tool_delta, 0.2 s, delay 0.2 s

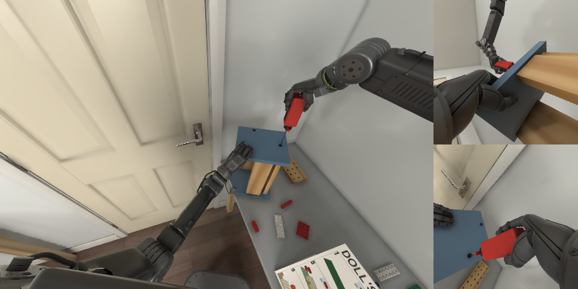R 258 295 436, 9 99 6, -44 -1 90, 31, tips -6 21 101, 31 56 107, 15 73 107, -12 62 105, -23 56 92. L 124 484 418, 53 6 85, -41 89 19, 9, tips 25 -33 104, 18 -58 107, 4 -51 106, -11 -43 100, -24 -70 92. Base. Camera 1550, 0 73 68, 100 0 0

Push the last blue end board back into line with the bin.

R499499501501499502482t520525494i500499500m491479496r501488498l500500500 L500499499500500500491t492478489i500507499m500510496r501506497l501500500 B500500500
